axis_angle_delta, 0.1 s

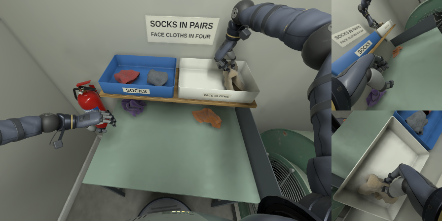R 646 -359 1239, -13 -57 -81, 19 79 -58, 3, tips 15 32 126, 21 49 125, 7 50 125, -12 47 122, -27 49 109. L 486 230 1062, 13 -40 -91, -29 86 -43, 40, tips 15 -19 124, 21 -74 125, 4 -75 125, -13 -75 122, -28 -77 109. Base. Head -6 52. Camera 126 -7 1617, 62 -6 -78, -10 -100 0

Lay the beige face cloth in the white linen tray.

right position: 0.4 2.1 -0.7; rotation: -0.94 0.34 0.00 2.1; gripper: 0.0; thumb: 0.5 4.3 -2.1; index: -0.2 -2.0 -1.0; middle: -0.2 -1.1 -0.6; ring: 0.0 0.0 0.0; little: 0.0 0.0 0.0
left position: 0.0 0.0 0.0; gripper: 4.0; thumb: 0.0 0.0 0.0; index: 0.0 0.0 0.0; middle: 0.0 0.0 0.0; ring: 0.0 0.0 0.0; little: 0.0 0.0 0.0
base: 0.0 0.0 0.0
head: -0.1 -0.1
